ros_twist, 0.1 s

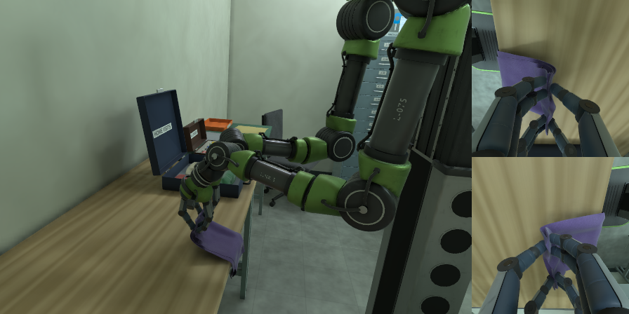R 506 -36 905, 4 8 -100, -100 -1 -4, 0, tips 0 -12 147, 12 5 147, -12 6 147. L 507 55 905, 5 -8 -100, 100 1 5, 2, tips 0 7 146, 12 -14 147, -12 -10 147. Base. Camera 291 768 1356, 14 -94 -31, -99 -16 5

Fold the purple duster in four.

right_twist: {linear: {x: 0.096, y: -0.001, z: -0.017}, angular: {x: 0.00, y: 0.00, z: 0.00}}
right_gripper: {position: 0.000}
right_thumb: {thumb_x: 0.000, thumb_y: 0.000, thumb_z: 0.000}
right_index: {index_x: 0.000, index_y: 0.000, index_z: 0.000}
right_middle: {middle_x: 0.000, middle_y: 0.000, middle_z: 0.000}
left_twist: {linear: {x: 0.096, y: 0.003, z: -0.016}, angular: {x: 0.00, y: 0.03, z: 0.00}}
left_gripper: {position: 0.000}
left_thumb: {thumb_x: 0.000, thumb_y: 0.000, thumb_z: 0.000}
left_index: {index_x: 0.000, index_y: 0.000, index_z: 0.000}
left_middle: {middle_x: 0.000, middle_y: 0.000, middle_z: 0.000}
cmd_vel: {linear: {x: 0.000, y: 0.000}, angular: {z: 0.00}}
